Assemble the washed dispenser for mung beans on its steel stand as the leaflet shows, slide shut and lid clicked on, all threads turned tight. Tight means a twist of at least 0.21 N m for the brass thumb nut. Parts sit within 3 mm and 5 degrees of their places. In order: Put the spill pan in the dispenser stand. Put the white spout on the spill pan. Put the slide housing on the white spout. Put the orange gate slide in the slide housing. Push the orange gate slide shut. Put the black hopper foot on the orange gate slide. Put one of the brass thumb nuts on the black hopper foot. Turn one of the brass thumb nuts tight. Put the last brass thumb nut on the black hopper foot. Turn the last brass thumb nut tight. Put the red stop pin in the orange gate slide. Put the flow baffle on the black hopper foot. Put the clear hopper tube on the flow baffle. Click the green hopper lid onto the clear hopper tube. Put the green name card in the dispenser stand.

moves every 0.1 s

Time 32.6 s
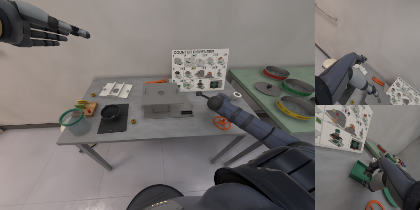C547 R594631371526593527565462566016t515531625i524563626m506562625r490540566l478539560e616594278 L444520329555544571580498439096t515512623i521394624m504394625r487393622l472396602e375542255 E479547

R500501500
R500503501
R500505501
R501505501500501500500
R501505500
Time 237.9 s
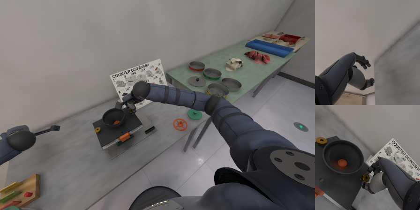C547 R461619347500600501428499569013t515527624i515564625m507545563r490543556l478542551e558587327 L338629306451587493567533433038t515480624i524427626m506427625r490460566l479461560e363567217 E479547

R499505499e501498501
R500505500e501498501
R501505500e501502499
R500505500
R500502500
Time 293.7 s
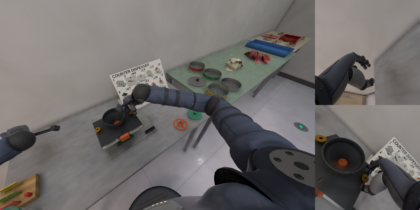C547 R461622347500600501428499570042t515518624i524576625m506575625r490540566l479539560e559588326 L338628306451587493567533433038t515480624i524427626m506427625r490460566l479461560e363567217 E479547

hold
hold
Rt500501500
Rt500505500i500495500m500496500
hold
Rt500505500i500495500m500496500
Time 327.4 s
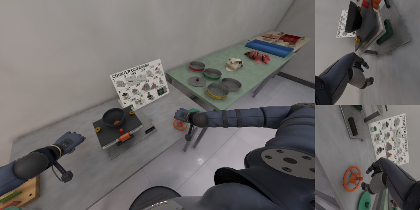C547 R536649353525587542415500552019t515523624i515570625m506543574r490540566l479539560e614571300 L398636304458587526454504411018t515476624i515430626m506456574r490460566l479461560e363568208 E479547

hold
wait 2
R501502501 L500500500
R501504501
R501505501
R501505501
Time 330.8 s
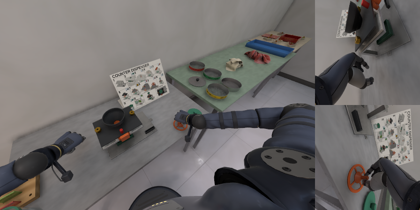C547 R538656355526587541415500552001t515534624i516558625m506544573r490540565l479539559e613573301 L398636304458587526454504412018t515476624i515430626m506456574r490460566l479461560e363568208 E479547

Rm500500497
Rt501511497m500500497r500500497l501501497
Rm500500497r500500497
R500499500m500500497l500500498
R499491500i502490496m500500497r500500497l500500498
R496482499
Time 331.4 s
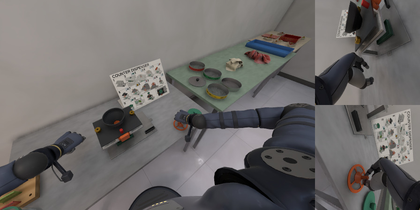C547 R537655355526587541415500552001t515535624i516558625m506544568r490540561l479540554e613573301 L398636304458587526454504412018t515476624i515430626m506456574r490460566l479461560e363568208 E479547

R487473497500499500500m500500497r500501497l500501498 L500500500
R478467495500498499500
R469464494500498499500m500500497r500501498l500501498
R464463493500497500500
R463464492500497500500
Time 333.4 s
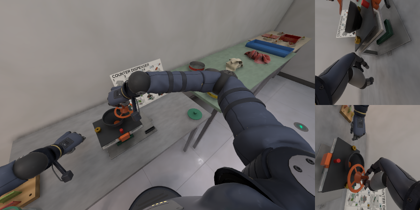C547 R454597335494587548401501487001t515535624i516558625m506545562r490542556l478542551e558562333 L398636304458587526454504412018t515476624i515430626m506456574r490460566l479461560e363568208 E479547

R468507491500485501500e476504501
R478509493500487501500e485506500
R488509497500490501500e495504500
R495507499500493501500
R499504500500496501500
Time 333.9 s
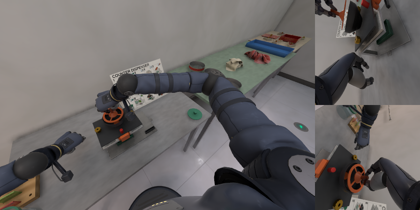C547 R442601332483587546406500465001t515535624i516558625m506545562r490542556l478542551e550564334 L398636304458587526454504412018t515476624i515430626m506456574r490460566l479461560e363568208 E479547

R500501500
hold
hold
hold
R501502500
R501505500
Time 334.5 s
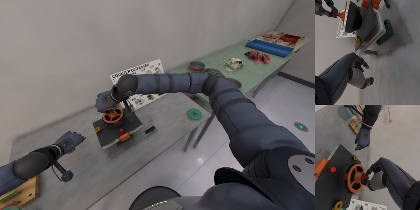C547 R442602332482587546407500464001t515535624i516558625m506545562r490542556l478542551e550565334 L398636304458587526454504412018t515476624i515430626m506456574r490460566l479461560e363568208 E479547

R500505500499500500500
R500505500
R500505499
R500505499
R500504500
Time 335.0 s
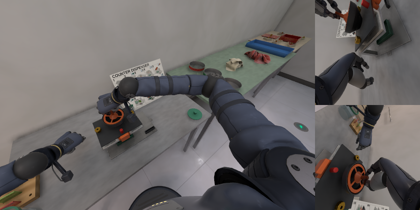C547 R442605332482587545407499464001t515535624i516558625m506545562r490542556l478542551e551566333 L398636304458587526454504412018t515476624i515430626m506456574r490460566l479461560e363568208 E479547

R500505500
R501505500
R501505500t502511497r500501499
R500505500
R500504500
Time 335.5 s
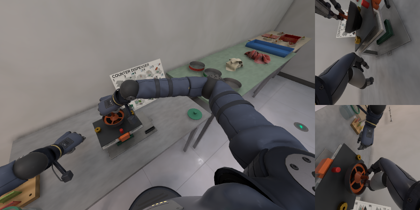C547 R442607332482587545407499464001t516535624i516558625m506545562r490543556l478542551e551568333 L398636304458587526454504412018t515476624i515430626m506456574r490460566l479461560e363568208 E479547

R500502500
hold
hold
E508501
E532503
E565506
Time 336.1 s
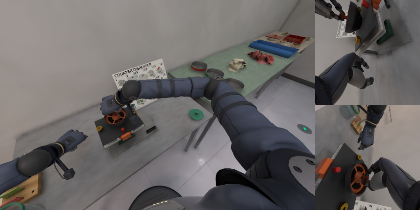C548 R446608334484587546405499468001t515535624i516558625m506545562r490543556l478542550e555568331 L401636308459587527450504413018t515476624i515430626m506456574r490460566l479461560e362568214 E482547

E595509
E611510
E608510
E586508
E552505
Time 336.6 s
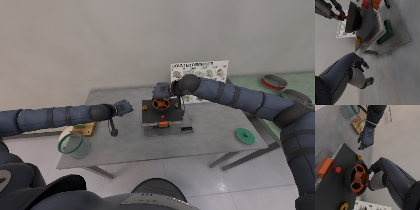C550 R508607347509587548402499520001t515535624i516558625m506545562r490543556l478542550e600567289 L456634347479587544413504451018t515476624i515430626m506456574r490460566l479461560e374566285 E512550

hold
hold
hold
hold
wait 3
Lt500508502i500489500m500499506r500500502
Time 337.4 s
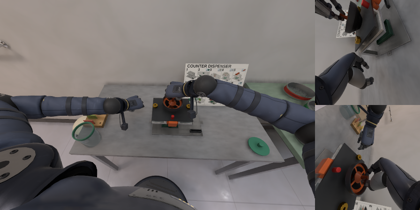C551 R518606346513587547404499529001t515535624i516558625m506545562r490543556l478542550e605567280 L466634350483587546409504458018t515476624i515430626m506456574r490460566l479461560e380566296 E517550

Lt500528500i500473497m498486525r499497518l500501507
Lt500546492i501452487m497450540r497473543l498493531
Lt499548483i505453482m498429530r496432543l494457544
Lt498533483i506469485m500434509r496419521l488421521
Lt498517487i505486491m501462495r501441498l492424493
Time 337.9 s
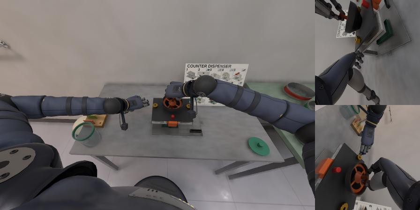C551 R518606346513587547404499529001t515535624i516558625m506545562r490543556l478542550e605567280 L466634350483587546409504458096t514530613i519375610m504389615r486400616l472421606e380566296 E517550

Lt501506494m500480493l498459483
Lm500491496r502488493l501485487
Rt502507498i501493498 L498499499t502496504i500504504m500502503r500500502l503501502
Rt500502499i500498499 L490496495498502501500m500504504r500501503l502502503
Rt500499500i500501500 L480492490496505501500t500495504i500505504m500504504
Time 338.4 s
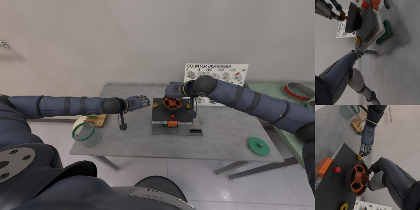C551 R518606345513587547404499529002t516535624i516559625m506545562r490543556l478542550e605567280 L464634349483588545409503460096t515533610i521373610m504374612r488375609l471380589e378565294 E517550

Rt500498500i500502500 L468487484494508500500t500495503i500505504m500504503r500504503l501502502
R499498499t500497500i500503500 L461483480493509500500i500504504m500504503
R499491497t500495500i499504500m500500501r500500501 L459480477493509500500t500498502
R499484496t500492500i499507500m500500502r500499502l500499501 L459479475494508500500t500501500i500501500m501500500
R500484496501501502500m500499507r500498506l501498505 L459479474495507500500t500498501i500503501m500501500
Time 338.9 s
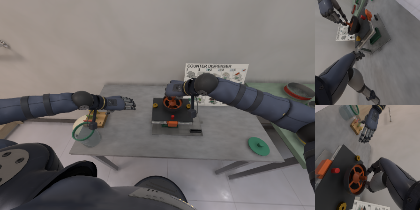C551 R518603345513587547404499529010t515529624i515564625m506545563r490542557l478542551e605565280 L444624337489592537403499474096t515528614i521379615m504379616r488378612l472383592e366552270 E517550

R503487496500503504500t500496500m500499505r500499504l501497505 L459480473496506500500t500499500i500501500m500500501e490481445
R511488497500505507500m500499507l501499506 L458483472498505499500i500502501m500501501e495486442
R522490498501507509500m500500505r500498503 L458487471499504499500i500499500m500500501
R533495498501507509500m500500505r500498504 L456493471499503499500m500500499
R542501498500505508500m500500502l500500502 L456500471500503499500
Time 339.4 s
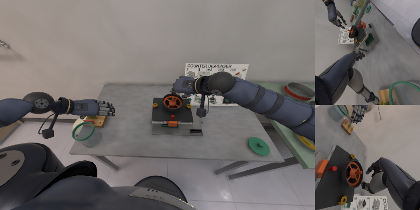C551 R526597343506588547408487538015t515525624i515568625m506544573r490539563l479540558e614566272 L421616322494593535402500483096t514527614i521379615m504379616r488378612l472383592e365544238 E517550

R545511497500502506500m500500502r500500502 L456509473500504498500
R545520497501500503500e524504464 L458516477500504497500
R542527498501498500500r500501501 L464522483500504497500e505518479
R539530499501497498500r500501501 L472525488500503498500m500500501
R536532499501498498500 L482522494499503499500
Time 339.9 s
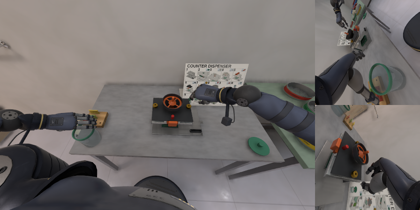C551 R550608342502588548409482537016t515525624i515568625m507543574r490540566l478539559e626569254 L401625311501593537401505490096t514527614i521379615m504379615r488378612l472383592e368551222 E517550

R535532499501498498500 L491517499499503499500
R531530498501498498500 L497510500
R525525499501499498500
R518518499501499498500
R513513499
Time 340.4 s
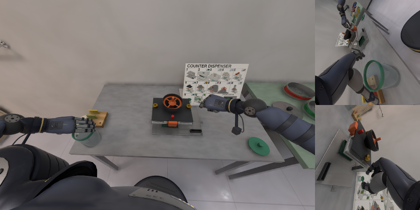C551 R565623342504587550407484534016t515525624i515568625m507543574r490540566l478539559e628573245 L399630310503593536401506492096t514527614i521379615m504379616r488378612l472383592e367553223 E517550

R507507500
hold
hold
hold
L500501501
L500503501
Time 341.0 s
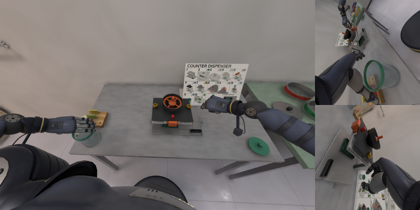C551 R567624342504586550407485534016t515525624i515568625m507543574r490540566l478539559e629573245 L399630310503593536400506492096t514527614i521379615m504379616r488378612l472383592e367553223 E517550

L500505501
L500505501
L500505501
L500505501
L500505501
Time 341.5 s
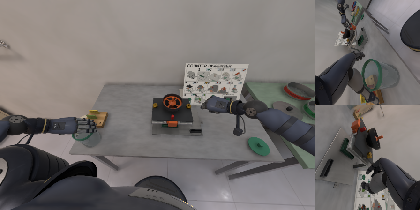C551 R567624342504587550407485534016t515525624i515568625m507543574r490540566l478539559e629573245 L399633311503593536400506492096t514527614i521379615m504379616r488378612l472383592e367554225 E517550

L500505501
L500505501
L500505501
L500505501
L500505501
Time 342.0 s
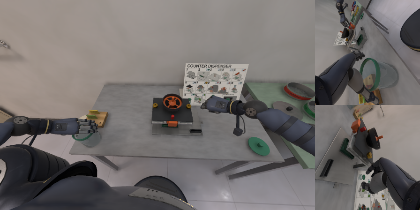C551 R567624342504587550407485534016t515525624i515568625m507543574r490540566l478539559e629573245 L399636312503593536400506492096t514527614i521379615m504379616r488378612l472383592e366555226 E517550

L500505501
L500505501
L500505501
L501505501
L501503501
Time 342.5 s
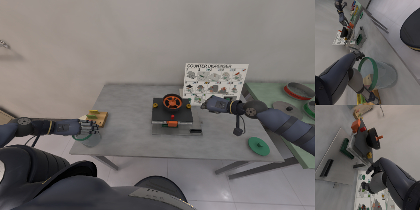C551 R567624341504587550407485534016t515525624i515568625m507543574r490540566l478539559e629573245 L399639312503593536400506492096t514527614i521379615m504379616r488378612l472383592e366556228 E517550

L500501500
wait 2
Lt501500501i500502501m500501501l500502502
Lt501496503i500506504m500505504r500504503l500505505
Lt501495503m500506504
Li500505504m500506504r500504503l500505504
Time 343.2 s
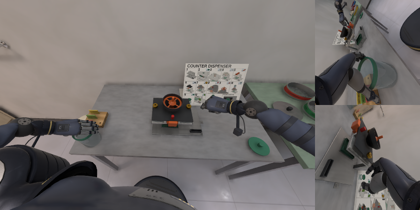C551 R567624341504587550407485534016t515525624i515568625m507543574r490540566l478539559e629573245 L399639312503593536400506492096t515523617i521384618m504384620r488382614l472388596e366556228 E517550

L500500500i500505503m500506503r500504503l500505503
Lt500499501i500506503m500506503r500504503l500504503
Lt500498502i500507504m500505503r500504503l500505503
Lt500497502i500501500m500505503r500505503l500505504
Lt500496502i500499499m500505502r500505503
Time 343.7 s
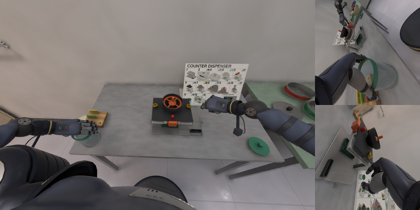C551 R567624342504587550407485534016t515525624i515568625m507543574r490540566l478539559e629573245 L399639312503593536400506492096t515520619i521388622m504392625r488388619l472395602e366556228 E517550

Lt500501499i500500499m500505501r500505503
Lm500505500r500505502l500502501
Lm500506500r500505501l500502501
Lm500506500r499505501
Lm500506501r499506500
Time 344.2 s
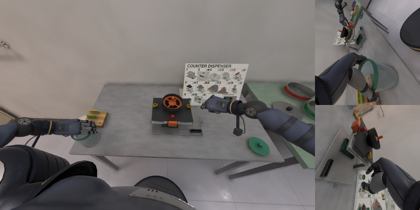C551 R567624342504587550407485534016t515525624i515568625m507543574r490540566l478539559e629573245 L399639312503593536401506492096t515522618i520390622m504400625r488395621l472398604e366556228 E517550

R499500500 Lm500506500r500505500
Lt500497501i501504501m500501500r500506500l500502501
Lt500488504i500509503m500502500l500504502
Lt500479506i500513504m500505500
Lt500475506i500515504m500508500
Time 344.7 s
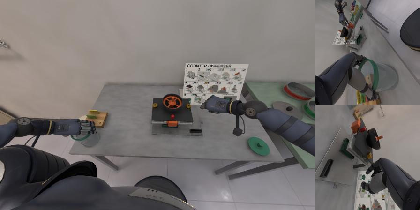C551 R567624342504586550407485534016t515525624i515568625m507543574r490540566l478539559e629573245 L399639312503593536401506492096t515516620i521393623m504402625r487403622l472402605e366556228 E517550

L501496500i500516504m500509500
L503487500500499500500t500481504m500510500r500504501
R501500500 L509475500501498500500m500513500
L518465499500497499500t496484502i498518505
L525458499500497499500
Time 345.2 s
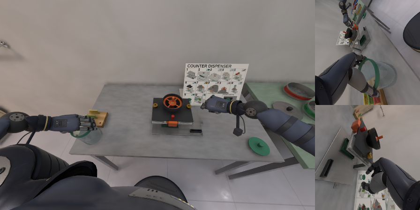C551 R567624341504586550407485534016t515525624i515568625m507543574r490540566l478539559e629573245 L404626312502593536401506488096t518514622i521391623m504399625r487402622l472402606e367552225 E517550

L530456500500498500500t494484502r501504500
L532457502500498500500
L534458504t493484501m501513500r502504500
L535460506i499519505r502505501
L536461508
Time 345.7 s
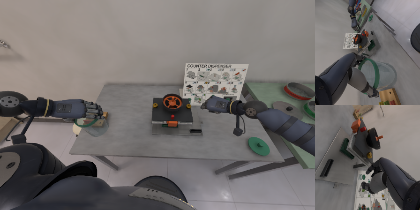C551 R567625341504587550407485534016t515525624i515568625m507543574r490540566l478539559e629573245 L423603314500593536401506486096t516513622i521391623m504400625r487401622l472402606e367543225 E517550

R499500500 L537463510
L538465511
L540467513t495487501m501513500
L541468514
R501500500 L543471516501502499500
